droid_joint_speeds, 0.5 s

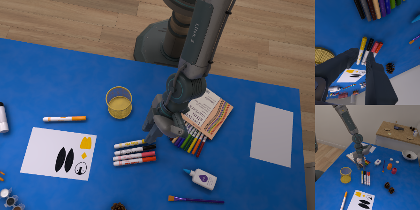R joints 4 59 85 -45 18 111, 748 -107 67, 38 -24 -89, 90 32 29, 24. Torso joints 224. Camera 915 -141 843, -34 5 -94, -13 99 10

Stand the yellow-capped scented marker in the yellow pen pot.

[-0.02, 0.10, -0.04, -0.21, -0.01, 0.25, 0.73, 0.000]
